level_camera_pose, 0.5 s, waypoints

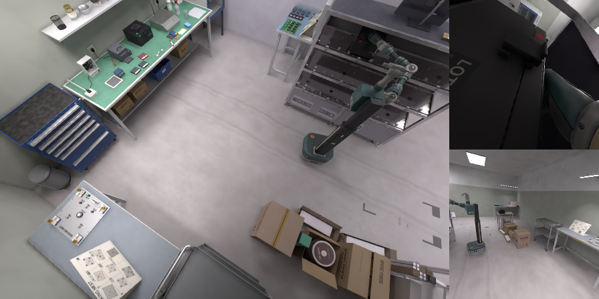R 1599 1262 1907, 50 17 85, -85 -8 51, 44, tips 17 30 122, 25 99 124, 3 79 124, -13 83 122, -28 85 109. Base. Camera 2585, 1 91 42, 100 -1 0
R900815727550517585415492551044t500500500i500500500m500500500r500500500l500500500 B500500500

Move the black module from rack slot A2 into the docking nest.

R899809727551510585415493552026t503536484i496461498m501494499r500498500l500497500
